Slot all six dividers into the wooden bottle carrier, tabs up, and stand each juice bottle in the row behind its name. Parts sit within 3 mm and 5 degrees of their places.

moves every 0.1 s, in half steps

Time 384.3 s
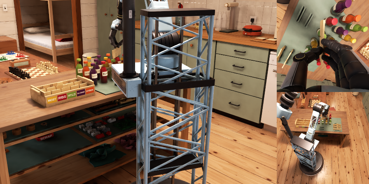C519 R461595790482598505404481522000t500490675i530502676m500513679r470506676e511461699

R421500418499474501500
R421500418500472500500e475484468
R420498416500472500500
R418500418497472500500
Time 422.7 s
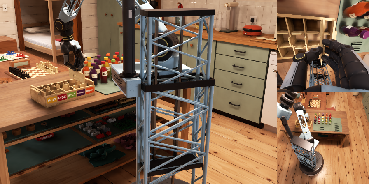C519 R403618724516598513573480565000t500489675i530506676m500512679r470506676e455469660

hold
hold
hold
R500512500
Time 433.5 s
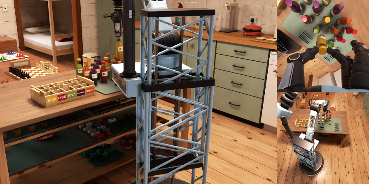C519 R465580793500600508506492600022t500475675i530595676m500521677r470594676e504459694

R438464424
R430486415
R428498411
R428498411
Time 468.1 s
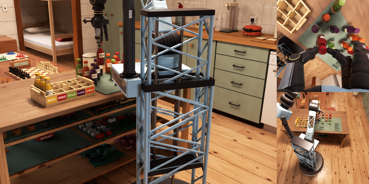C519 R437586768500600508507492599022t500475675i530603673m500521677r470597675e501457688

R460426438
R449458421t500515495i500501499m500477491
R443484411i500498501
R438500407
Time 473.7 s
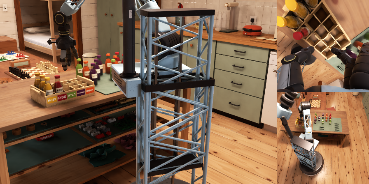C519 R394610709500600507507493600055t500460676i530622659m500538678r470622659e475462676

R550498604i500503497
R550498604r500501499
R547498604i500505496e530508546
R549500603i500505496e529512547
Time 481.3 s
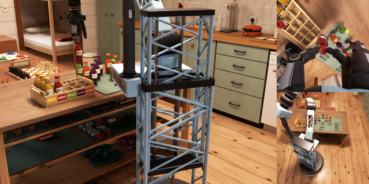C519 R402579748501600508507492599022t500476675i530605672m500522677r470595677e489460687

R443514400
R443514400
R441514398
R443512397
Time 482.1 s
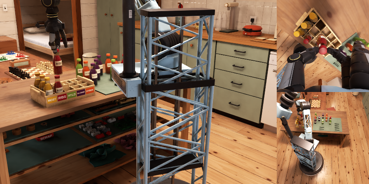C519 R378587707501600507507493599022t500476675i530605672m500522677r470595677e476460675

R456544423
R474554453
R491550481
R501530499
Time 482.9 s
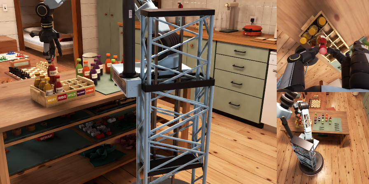C519 R374598699501600507507493600022t500476675i530605672m500522677r470595677e468464674

hold
R499508499
R499522499
R499538499e486516514
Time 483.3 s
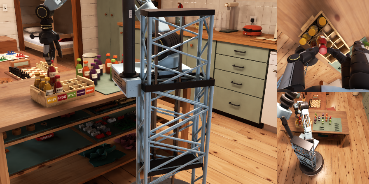C519 R373600698501600507507493600022t500476675i530605672m500522677r470595677e467465674

R501546499
R503552500
R500552500
R500548500
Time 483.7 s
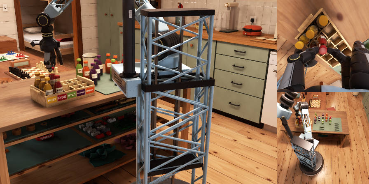C519 R373612698501600507507493600022t500476675i530605672m500522677r470595677e462470677

R500540500
R501530499
R501522499
R501512501
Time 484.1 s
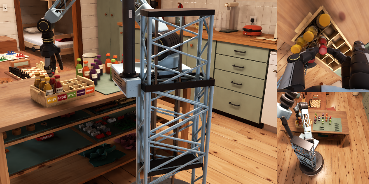C519 R373619698501600507507493600022t500476675i530605672m500522677r470595677e459473678

R501506501
R500504500
R501502499
hold
hold
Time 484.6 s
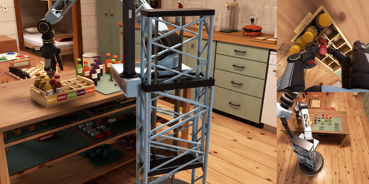C519 R373620698501600507507493600022t500476675i530605672m500522677r470595677e458473678

hold
R501504499t500511496i500502499m500482493
R501508499t500504499i500501500m500494498
Rt500499500m500500501
Rm500501500
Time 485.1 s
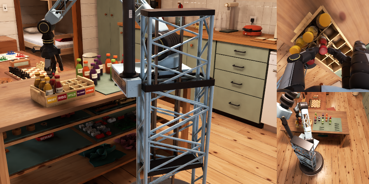C519 R373620698501600507507493599025t500476675i530605672m500524678r470595677e458473678

Rt500498500
R503500500m500500499
R503476500t500496500i500502499m500502499r500502499
R507454507t500492500i500508495m500507500r500511494
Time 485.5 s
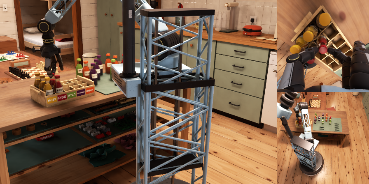C519 R374618698501600507507493600029t500473675i530605672m500525677r470596676e459473678

R523446530t500489500i500512492m500511500r500517491
R544454558t500488501i500509494m500512501r500520487
R559474579i500512490r500515489e552482531
R566488589i500510491r500513490
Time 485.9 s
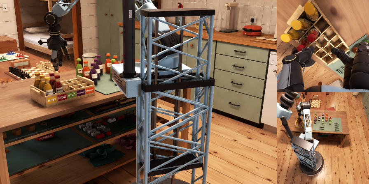C519 R383610711500600507507493599053t500461676i530616664m500537678r470616664e468468680

R569498592i500509492r500510492
R569498592
R567498591
R569498592i500503497r500503497
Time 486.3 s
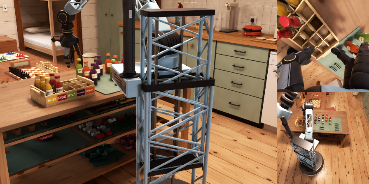C519 R397610730500600507507493600055t500460676i530620661m500538678r470621660e477466687

R569500592i500503497
R569498592e542502538
R569500592i500506495e543504539
R569500592
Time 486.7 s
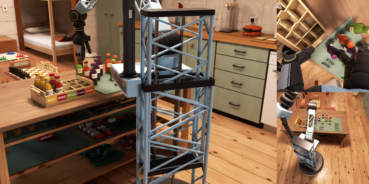C519 R411610749500600507507493600055t500460676i530620661m500538678r470622660e485467695

R570498591i500504497
R569498589i500503497
R570498591
R569500592
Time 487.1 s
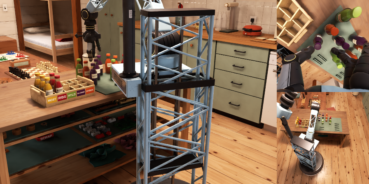C519 R425609767500600507507493600055t500460676i530624658m500538678r470622660e493468702

R569500592
R569500592e539518540
R570498591e540520539
R570500591e537522539
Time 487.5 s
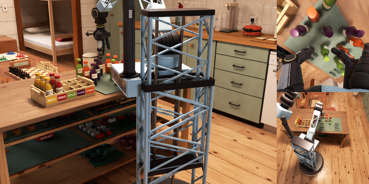C519 R439609786500600507507493600055t500460676i530624657m500538678r470622660e501472710

R570500591e533524538
R567500591e533526538
R569500592e534530539
R567498591501500499500e533532540
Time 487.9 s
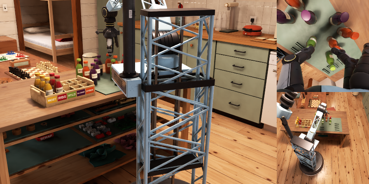C519 R453609805500600507507493600055t500460676i530624657m500538678r470622660e508478719

R569498592
R569500589
R567500588
R563500583
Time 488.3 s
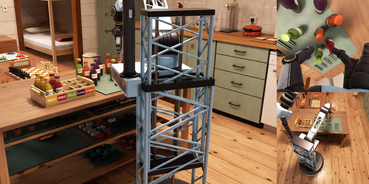C519 R467609823501600506506493600055t500460676i530624657m500538678r470622659e514486727

R552500569
R539500549
R519498526
hold
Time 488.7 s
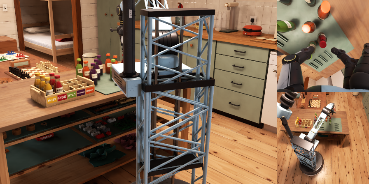C519 R473609832500600507507493600055t500460676i530624657m500538678r470622659e517492732

hold
hold
R500514500t500502500m500498500r500503497
R500528503t500506500m500495500
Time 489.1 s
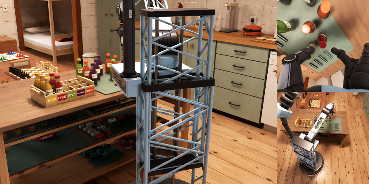C519 R473611832501600507507493600054t500461676i530625657m500537678r470622660e517492732

R498542504t500509500m500492500
R498544504t500511500m500489500r500503497
R500538500t500512500m500488500
R500526500t500504500m500496500
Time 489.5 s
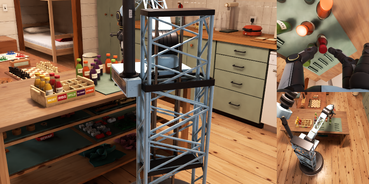C519 R473619833501600507507493600030t500472676i530625657m500526678r470621660e516496735

R500510500t500507498i500498502m500492498r500502498
Rt500502500i500501500m500499500r500504496
Rt500504500m500496500r500504496
Rt500505499i500499501m500492498r500504497
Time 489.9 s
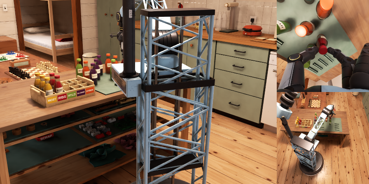C519 R473620833501600507507493600026t500475676i530625657m500524678r470620661e516497735

Rt500513495i500495504m500480492r500500499
Rt500519492i500492507m500471487r500496503
Rt500517493i500490508m500474489r500492506
Ri500492506r500492506
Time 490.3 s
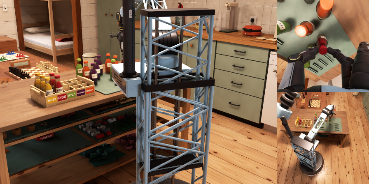C519 R473620833501600507507493600022t500477675i530615666m500522677r470616664e516497735

Rt500516494i500493505r500492506
Ri500494504r500492505
Ri500495503m500475490r500492505
Ri500496503r500492505
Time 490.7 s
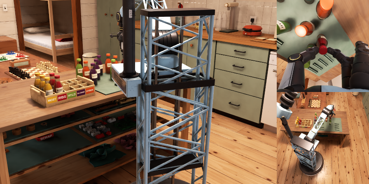C519 R473620833501600507507493600023t500476675i530607670m500522677r470607670e516497735

Ri500496503r500492505
Ri500496502r500492504
Ri500501499
hold
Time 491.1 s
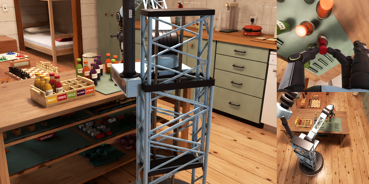C519 R473620833501600507507493600022t500476675i530605672m500522677r470598675e516497735

Ri500499500r500496502
hold
Ri500495503
Ri500495503
R499488499
R499474499
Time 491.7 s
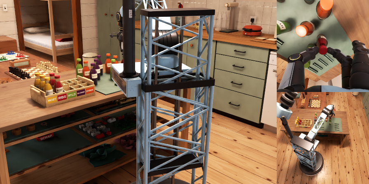C519 R473619833501600507507493600023t500476675i530600675m500522677r470595677e516496735

R497448497e509478486
R496420493e510466476
R492398488
R486388483
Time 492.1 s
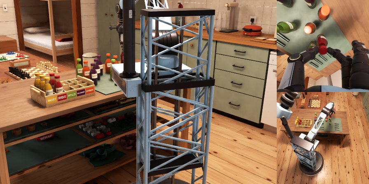C519 R472603831501600508507492599022t500476675i530599675m500522677r470595677e517490730

R482386481
R482388478
R474398470
R457418452
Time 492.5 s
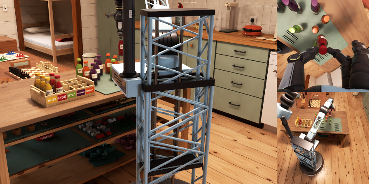C519 R467581826500600508507492599022t500476675i530599675m500522677r470595677e516480722

R441446435e485460459
R430476421
R427492418
R424498415
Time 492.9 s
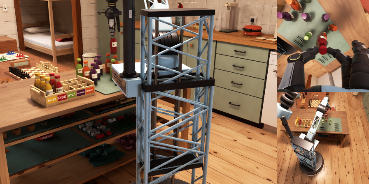C519 R453577810501600508507492599022t500476675i530599675m500522677r470595677e512472713

R421498415
R423498413
R424496415
R424496415
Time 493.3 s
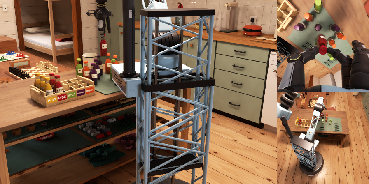C519 R437577793501600508507492599022t500476675i530599675m500522677r470595677e506466705

R424496415e477484470
R424498415
R425498416
R424498415
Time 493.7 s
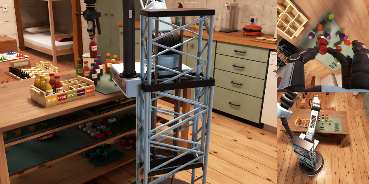C519 R421577775501600508507492599022t500476675i530599675m500522677r470595677e500463698

R423500413
R424502415499500501500
R425506416
R425510416
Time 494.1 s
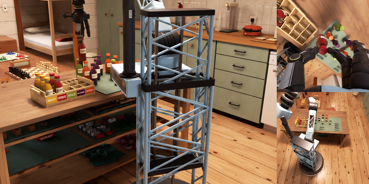C519 R406578758501600507507493600022t500476675i530599675m500522677r470595677e493462692

R424512415
R424514415e464506485
R425514416
R427514418
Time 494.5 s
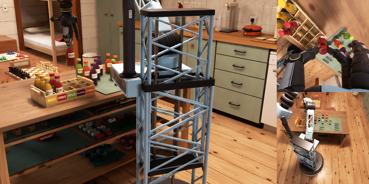C519 R390581740501600507507493600022t500476675i530599675m500522677r470595677e485463689

R424514415
R423514413
R425512416
R425512416
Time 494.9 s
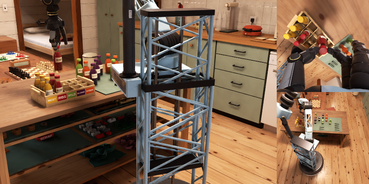C519 R374585723501600507507493600022t500476675i530599675m500522677r470595677e474466684

R432524421
R439540431500498503500e452526493
R457552452e460528502
R479552475e470524506
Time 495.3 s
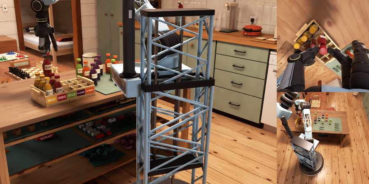C519 R363594710501600507506493600022t500476675i530599675m500522677r470595677e464471682

R496538493t500515495i500500499m500476490
R501516499
hold
Ri500496501
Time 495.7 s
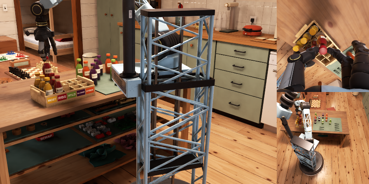C519 R363598710500600507506493600023t500476675i530599674m500522677r470595677e462473683

R501498501i500496502m500477491
Rt500515495
hold
R501498501t500514495m500478491
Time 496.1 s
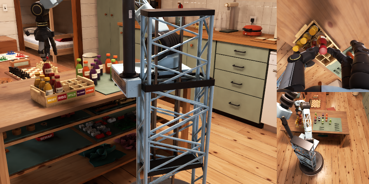C519 R363598710500600507506493600023t500476676i530595676m500522677r470595677e462473683

hold
hold
hold
R501508499
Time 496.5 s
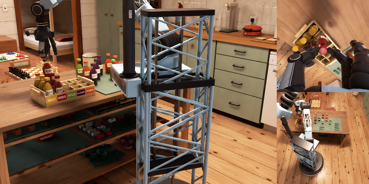C519 R363598710500600507506493600023t500476676i530595676m500522677r470595677e462473683

R500522500
R500538500
R500546500
R500550500
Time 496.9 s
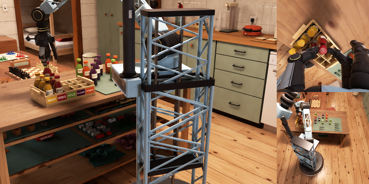C519 R363607710500600507506493600023t500476676i530595676m500522677r470595677e460476684

R500552500
R500548500
R501542499
R503530500
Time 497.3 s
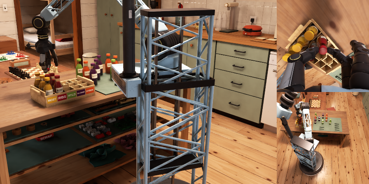C519 R363617710500600507506493600023t500476676i530595676m500522677r470595677e456480686

R501522499
R500512500
R500506500
R501502501
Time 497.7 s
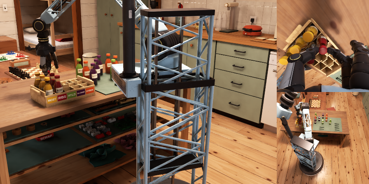C519 R363620710500600507506493600023t500476676i530595676m500522677r470595677e454482686

Rm500479492
R501498499
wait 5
R500498497
hold
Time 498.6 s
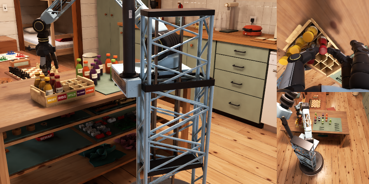C519 R363620710500600507506493600023t500476676i530595676m500522677r470595677e454482686

hold
hold
R500506500t500507498m500489497
R500510497t500499500m500499500
Rm500501500e497506506
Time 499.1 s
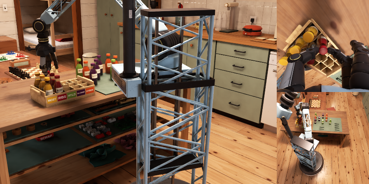C519 R363620710500600507506493600025t500476676i530595676m500524678r470595677e454482686

R501508499
Rt500499500
R500496500t500498500m500500499
R501474501t500494500i500502499m500504500r500502499
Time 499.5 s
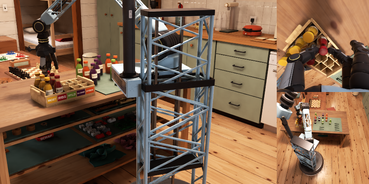C519 R363620710500600507506493600028t500474676i530595676m500525677r470595677e454482687

R504452510t500489500i500515492m500509500r500516491
R518444539t500488500i500517491m500514500r500517491
R530454571t500489500i500517490m500511500r500517490
R539476598500502497500i500516489m500506500r500516489
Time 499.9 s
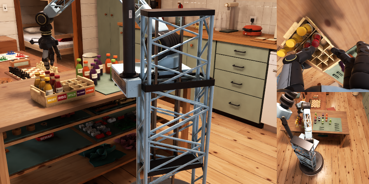C519 R367611720500600507506493600053t500462676i530612667m500538678r470612667e460478688

R543490608i500513490r500513490e533508549
R544498610i500510492r500510492
R547500613
R546500611i500503497
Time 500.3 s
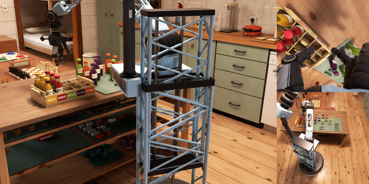C519 R375610740501600507507493600055t500460676i530623659m500538678r470623659e466480698

R543498611
R543498611r500501499
R546498611i500503497
R544498610
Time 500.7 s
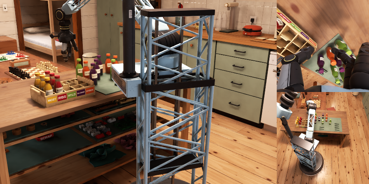C519 R385610765501600507507493600056t500460676i530621660m500538678r470623658e471485707

R544498610e529530550
R543498608r500502498
R542498604
R533498584i500504496
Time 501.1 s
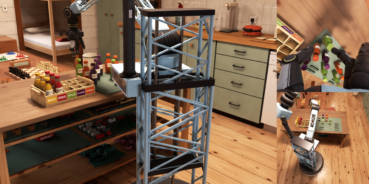C519 R393609787501600507507493600056t500460676i530622660m500538678r470623659e476491717

R524500560
R513500531
R505500511i500503497
hold
